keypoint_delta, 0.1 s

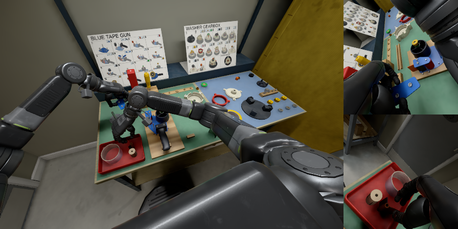R -201 494 255, 0 100 0, -84 0 -54, 16, tips 15 31 125, 23 62 125, 6 62 125, -10 41 66, -21 39 60. L -248 422 406, 0 100 0, -84 0 -55, 18, tips 16 -24 107, 17 -68 108, 6 -45 65, -10 -42 58, -22 -41 53. Base. Head -22 51. Camera 578, 0 78 63, 100 0 0

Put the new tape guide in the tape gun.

R524476504503500503496500496t500500500i500501500m500501500r500500500l500500500 L500500500512500508487500491t500498499i501505498m500500500r500500500l500500500 B500500500
